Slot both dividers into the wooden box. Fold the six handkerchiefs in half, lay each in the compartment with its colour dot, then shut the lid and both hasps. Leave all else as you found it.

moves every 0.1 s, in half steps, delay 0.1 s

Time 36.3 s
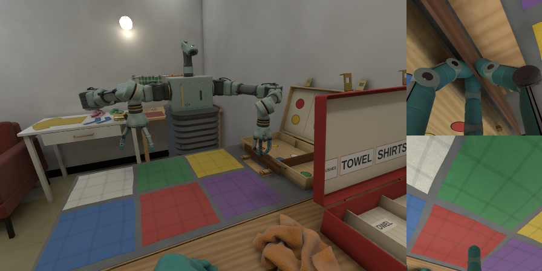C521 R425582444500600500594500535142t500418647i571541647m429541647e363535475 L569607461500600500406500465000t500509646i505496645m495496645e600540524

L504418507500492500500
L507420511500488500500
L511442512500482500500
L512466514502474501500
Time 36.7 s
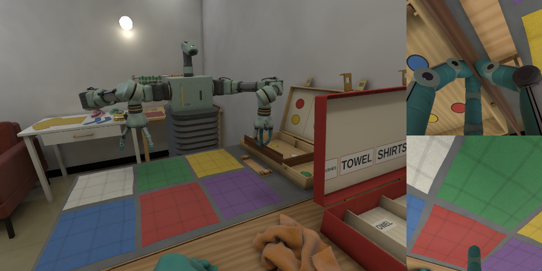C521 R425582444500600500594500535142t500418647i571541647m429541647e363535475 L569593462500600500408500460000t500509646i505496645m495496645e601532525

L514486517501468502500
L514494517501464502500
L515496519499462502500
L514496521500462500500
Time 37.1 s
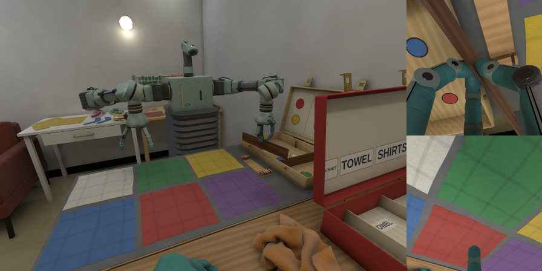C521 R425582444500600500594500535142t500418647i571541647m429541647e363535475 L572591464499600500417499444000t500509646i505496645m495496645e603530527

L516496522500462500500
L518496522500462500500
L520496523502462501500
L520496525501464502500
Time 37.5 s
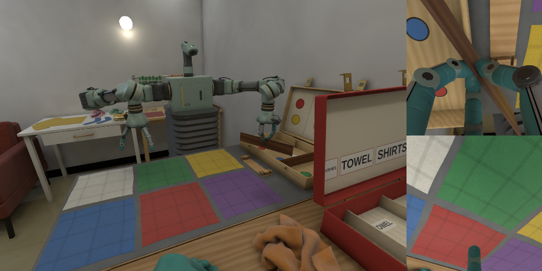C521 R425582444500600500594500535142t500418647i571541647m429541647e363535475 L574590467499600500432499426000t500509646i505496645m495496645e605531531

L521496525501462502500
L521496527499462502500
L523496528500462500500
L522498530500464500500
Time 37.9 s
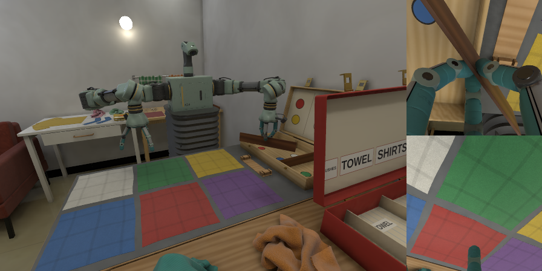C521 R425582444500600500594500535142t500418647i571541647m429541647e363535475 L578590471497600500451499413000t500509646i505496645m495496645e608532535

L524498530500464500500e515516527
L524498530500462500500
L528496532502462501500
L528496532501462502500
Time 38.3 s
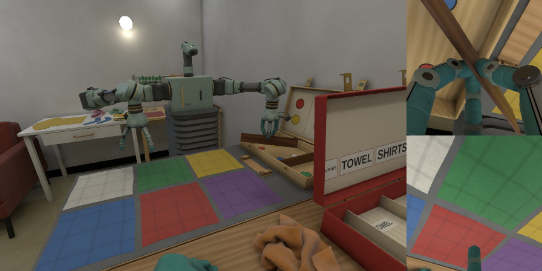C521 R425582444500600500594500535142t500418647i571541647m429541647e363535475 L582590476498600500471499404000t500509646i505496645m495496645e611534541

L529496534501462502500
L529498534499462502500
L531498535500462500500
L533498535500464500500
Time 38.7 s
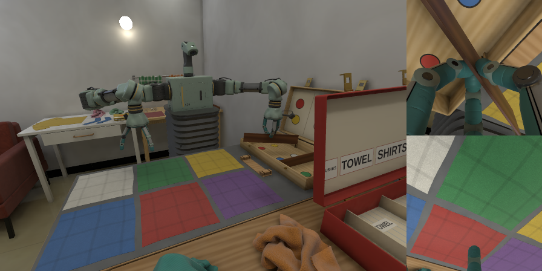C521 R426582444500600500594500535142t500418647i571541647m429541647e363535475 L588590482496600499496499400000t500509646i505496645m495496645e614536549

L534498538502464501500
L538500539502466501500
L543504545500468500500
L548510548500470500500
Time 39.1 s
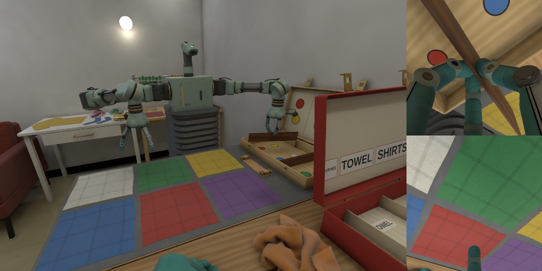C521 R426582444500600500594500535142t500418647i571541647m429541647e363535475 L594590487496600499515500401000t500509646i505496645m495496645e616536554

L550514549500472500500
L547514544499474502500
L538512535500480500500
L526506525500486500500
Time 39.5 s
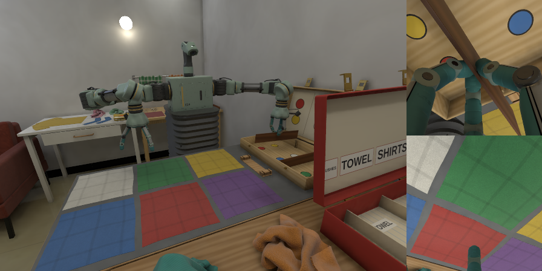C521 R426582444500600500594500535142t500418647i571541647m429541647e363535475 L602593495496600498531500405000t500509646i505496645m495496645e618538564

L512502514
L506500508
hold
L499498502500500500500
